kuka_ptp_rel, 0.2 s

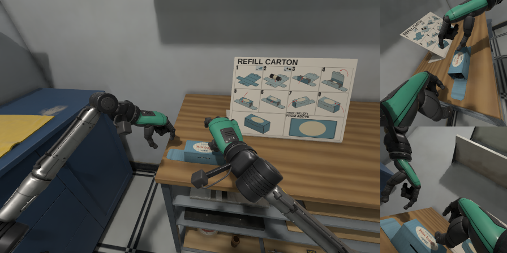R joints 35 29 -45 126 -12 -53 47, 551 -4 109, 66 24 -71, 67 24 70, 27, tips 15 19 124, 15 78 125, 6 44 74, -10 40 66, -21 39 60. L joints 47 37 -23 102 68 -77 -22, 564 149 60, 7 -10 -99, -59 80 -13, 29, tips 15 -17 125, 15 -79 125, 6 -43 74, -10 -40 66, -22 -39 60. Torso joints 188. Base. Camera 178 10 427, 79 9 -61, 10 -99 -2

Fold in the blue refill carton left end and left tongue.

R: PTP_REL {A1 0.17, A2 1.01, A3 0.21, A4 -0.65, A5 1.44, A6 2.34, A7 -0.27}
R: GRIP(17.3)
R: SET_thumb({thumb_x 0.0, thumb_y -0.4, thumb_z 0.1})
R: SET_index({index_x 0.0, index_y -4.3, index_z 0.1})
L: PTP_REL {A1 0.16, A2 -0.13, A3 -0.49, A4 0.29, A5 -0.88, A6 -0.05, A7 0.71}
L: GRIP(16.6)
L: SET_thumb({thumb_x 0.0, thumb_y -4.5, thumb_z 0.1})
L: SET_index({index_x 0.0, index_y 7.6, index_z 0.1})
